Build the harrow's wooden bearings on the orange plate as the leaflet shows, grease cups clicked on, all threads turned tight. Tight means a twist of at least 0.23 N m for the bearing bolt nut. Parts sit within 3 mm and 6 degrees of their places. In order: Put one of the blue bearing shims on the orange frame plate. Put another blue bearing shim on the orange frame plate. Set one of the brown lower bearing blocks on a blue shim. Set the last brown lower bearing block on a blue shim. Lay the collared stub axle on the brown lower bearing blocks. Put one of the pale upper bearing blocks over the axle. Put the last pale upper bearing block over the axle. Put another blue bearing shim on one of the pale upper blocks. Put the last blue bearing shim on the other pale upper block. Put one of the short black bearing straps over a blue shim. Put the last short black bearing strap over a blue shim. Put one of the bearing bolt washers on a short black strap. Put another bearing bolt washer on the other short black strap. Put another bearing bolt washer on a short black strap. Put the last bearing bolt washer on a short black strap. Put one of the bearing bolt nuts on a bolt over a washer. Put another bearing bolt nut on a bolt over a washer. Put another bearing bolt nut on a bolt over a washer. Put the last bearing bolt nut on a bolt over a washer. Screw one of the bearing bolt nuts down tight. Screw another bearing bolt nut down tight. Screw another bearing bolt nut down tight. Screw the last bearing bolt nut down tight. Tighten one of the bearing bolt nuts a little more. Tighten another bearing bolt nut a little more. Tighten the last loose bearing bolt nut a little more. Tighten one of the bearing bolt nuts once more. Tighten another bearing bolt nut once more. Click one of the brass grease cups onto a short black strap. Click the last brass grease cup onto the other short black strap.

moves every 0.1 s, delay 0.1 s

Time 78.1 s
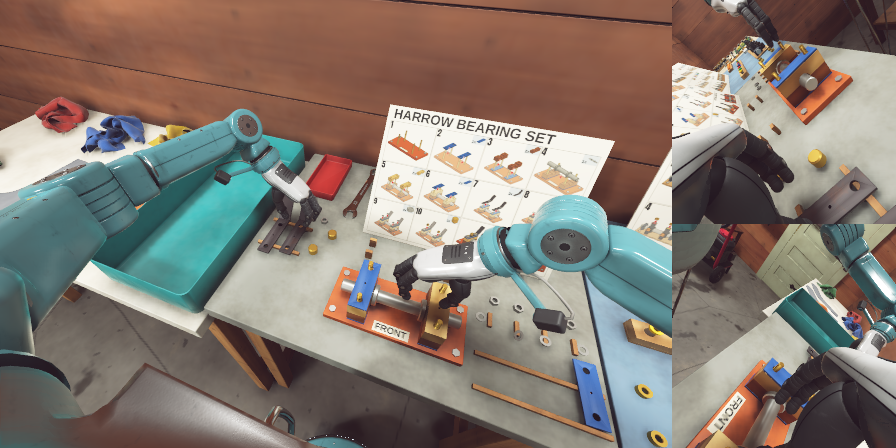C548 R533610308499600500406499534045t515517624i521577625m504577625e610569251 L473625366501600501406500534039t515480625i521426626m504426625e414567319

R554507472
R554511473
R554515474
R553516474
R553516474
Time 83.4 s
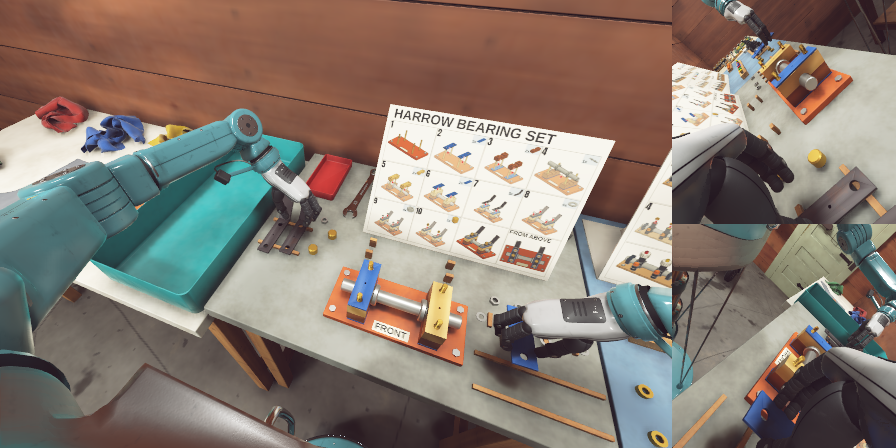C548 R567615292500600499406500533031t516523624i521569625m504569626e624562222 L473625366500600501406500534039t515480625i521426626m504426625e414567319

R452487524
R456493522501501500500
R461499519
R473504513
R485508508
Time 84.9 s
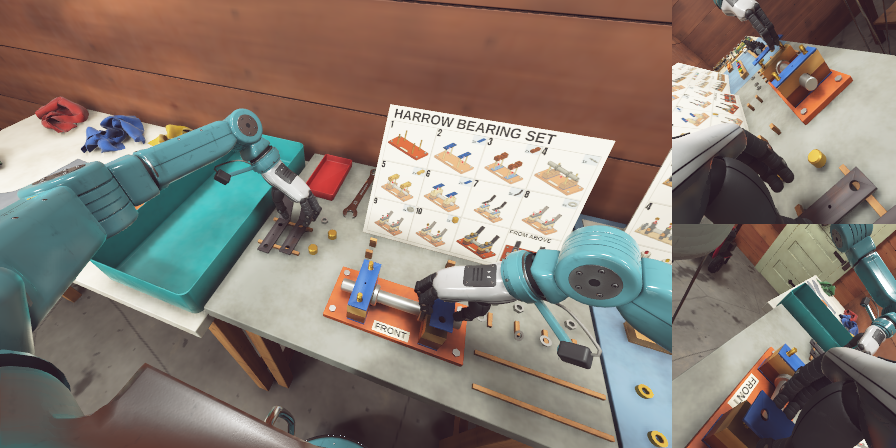C548 R541614304501600508406498535031t516523624i521569625m505569626e613570244 L473625366501600501406500534039t515480625i521426626m504426625e414567319

R500504500
R500505500
R500505500
R500505500
R500505500
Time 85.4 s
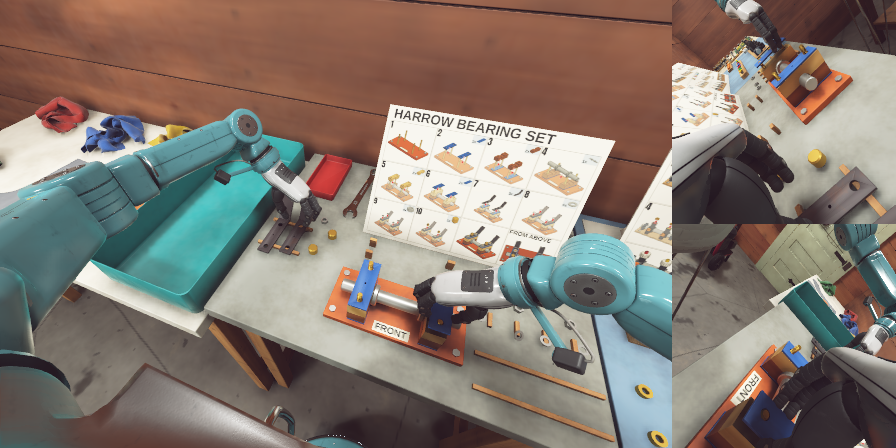C548 R541616304502600509406498535031t516523624i521569625m505569626e614570243 L473625366500600501406500534039t515480625i521426626m504426625e414567319

R500505500
R500505500
R500505499
R500505499
R500505500
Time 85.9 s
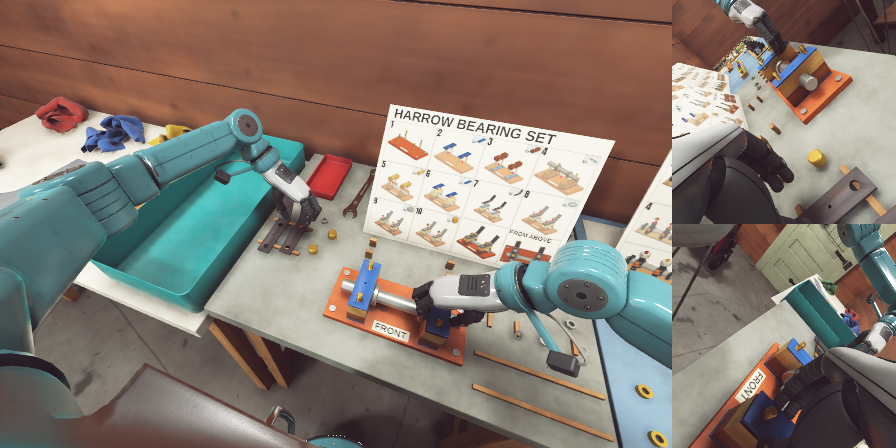C548 R541619304502600509406498535031t515523624i521569625m504569626e613571243 L473625366500600501406500534039t515480625i521426626m504426625e414567319

R500505500
R500504500
R500504500
R500500500
hold
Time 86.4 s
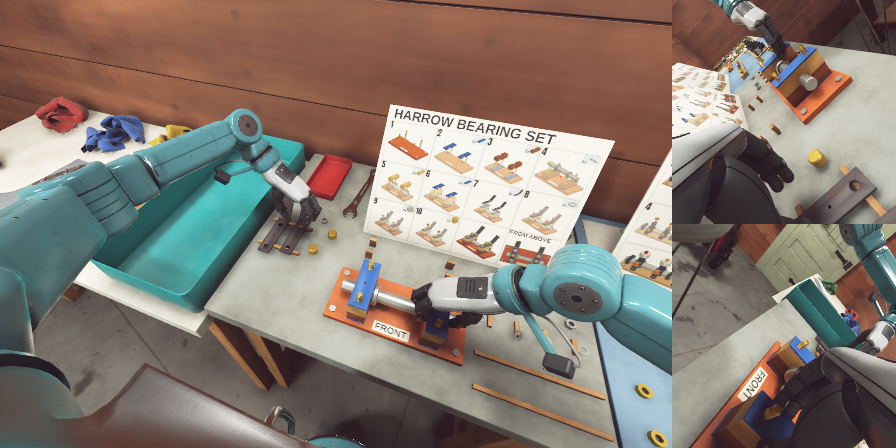C548 R541621304502600509406498535031t516523624i521569625m505569626e613572243 L473625366501600501406500534039t515480625i521426626m504426625e414567319

hold
hold
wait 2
Ri499490498m500490496
Lt500504501i500494501m500505498
Lt500514501i498483501m500520485
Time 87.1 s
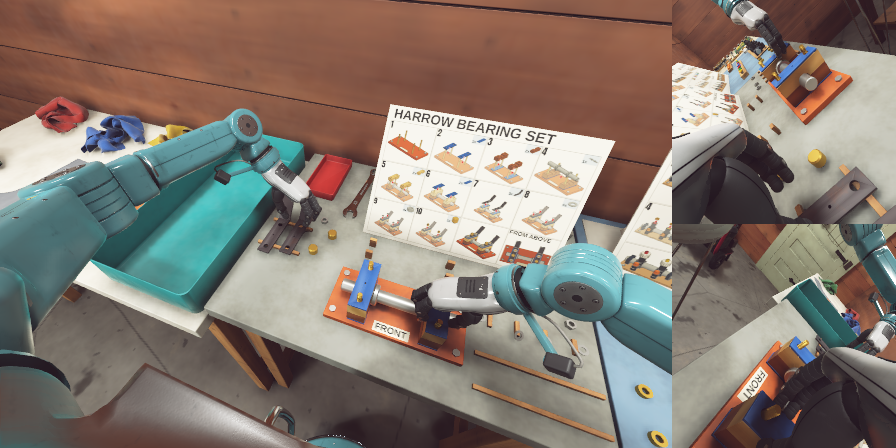C548 R541621304502600509406498535031t516523624i521569625m504569626e613572243 L473625366500600501406500534039t515480625i521426626m504426625e414567319

Lt500524500i496474500m501527469
Lt500525498i495475497m502524456
Lt500520497m502512468
Li498494498m501503484
Lm500501494
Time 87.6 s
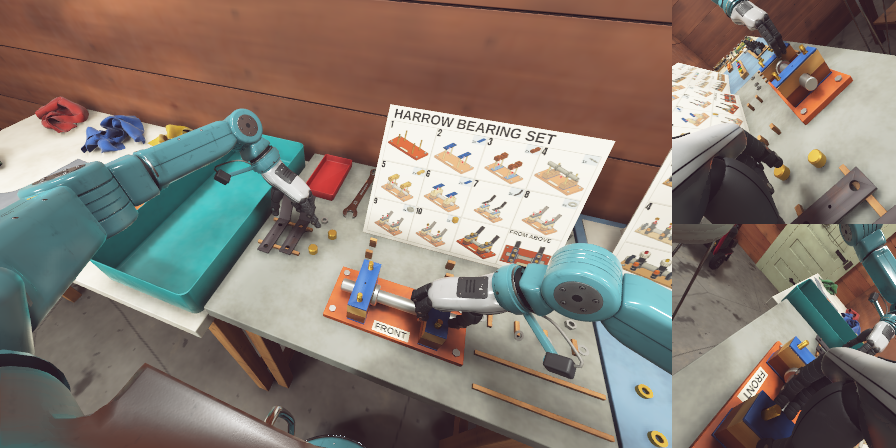C548 R541621304502600509406498535031t516523624i521569625m504569625e613572243 L473625366501600501406500534066t515509624i516399625m506457580e414567319

Lm500500495
hold
hold
Lt500492501i500503501
Lt500486502i500509502
Lt500485500i500511502
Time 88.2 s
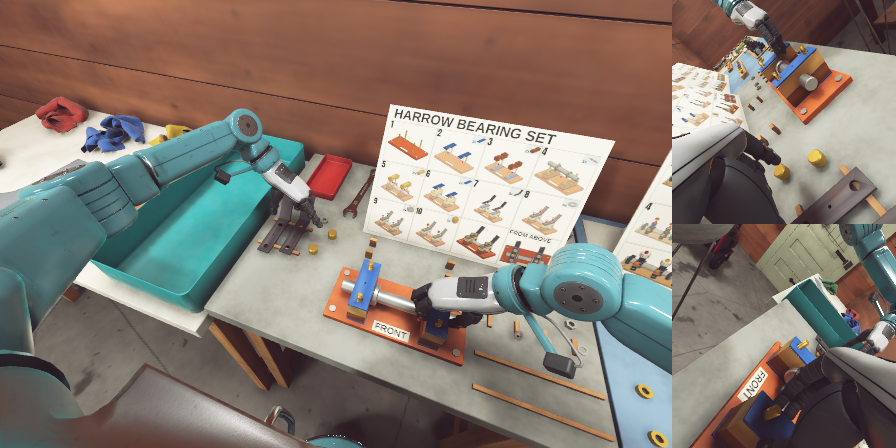C548 R541621304502600509406498535031t516523624i521569625m504569625e613572243 L473625366500600501406500534071t515512623i515395624m506457574e414567319

Lt500487494i500512500
Lt500489488i500510494
Lt501489484i500510490
Lt501491487i501511483
Lt500493493i500510487
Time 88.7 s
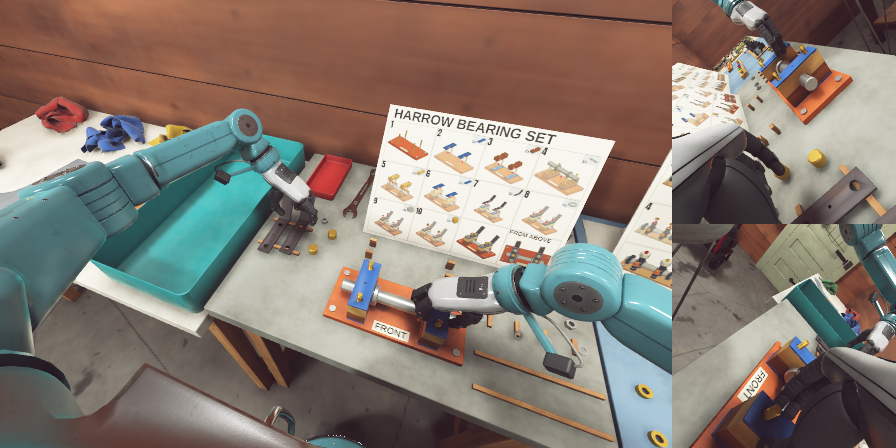C548 R541621304502600509406498535031t516523624i521569625m504569625e613572243 L473625366500600501406500534038t516489614i516414621m506457574e414567319

Lt500496497i501508492
Lt500496499i500503498
Lt500499499
Lt500496499i500505499m500500499
Lt500499500i500501500m500499500
